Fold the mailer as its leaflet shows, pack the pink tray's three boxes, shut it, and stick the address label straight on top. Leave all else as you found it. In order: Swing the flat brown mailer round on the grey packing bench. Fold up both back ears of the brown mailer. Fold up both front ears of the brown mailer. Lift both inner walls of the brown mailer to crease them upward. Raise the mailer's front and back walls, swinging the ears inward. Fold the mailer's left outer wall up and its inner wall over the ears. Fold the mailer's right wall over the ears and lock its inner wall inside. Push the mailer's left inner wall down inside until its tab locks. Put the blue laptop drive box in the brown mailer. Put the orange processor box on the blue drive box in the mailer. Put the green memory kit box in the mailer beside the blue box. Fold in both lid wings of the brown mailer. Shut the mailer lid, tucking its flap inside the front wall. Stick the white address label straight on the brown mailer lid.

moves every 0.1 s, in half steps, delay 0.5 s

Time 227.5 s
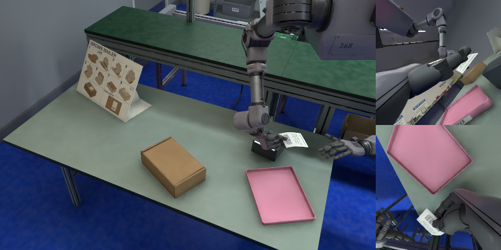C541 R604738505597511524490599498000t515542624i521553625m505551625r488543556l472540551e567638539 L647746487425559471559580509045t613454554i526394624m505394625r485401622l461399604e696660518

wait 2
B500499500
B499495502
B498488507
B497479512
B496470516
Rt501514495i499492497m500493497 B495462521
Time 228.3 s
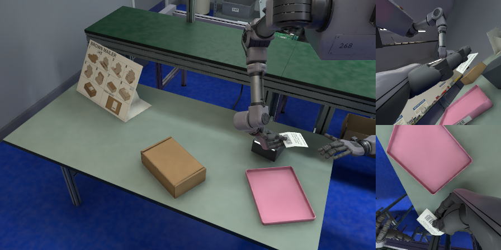C541 R604738505597511524490599498000t515542624i521553625m505551625r488543556l472540551e567638539 L647746487425559471559580509045t613454554i526394624m505394625r485401622l461399604e696660518

B494455525
B493449528
B492444530
B492440533
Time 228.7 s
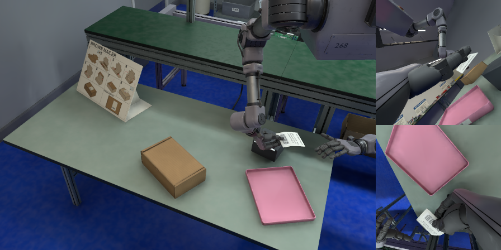C541 R598738505596510526490599497000t515542624i521553625m505551625r488543556l472540551e557638538 L641746488425559469559580510045t613454554i526394624m505394625r485401622l461399604e686660521

B492435536
B492432538
B492430538
B491430538
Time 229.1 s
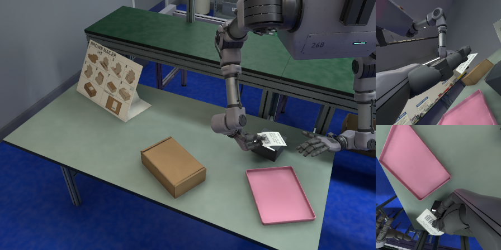C541 R575738504594511534490599497000t515541624i521553625m505551626r488543556l472540551e531638534 L619746491428559463558580515045t613454554i526394624m505394625r485401622l461399604e661660528

B491432537
B492435536
B493438534
B493443532
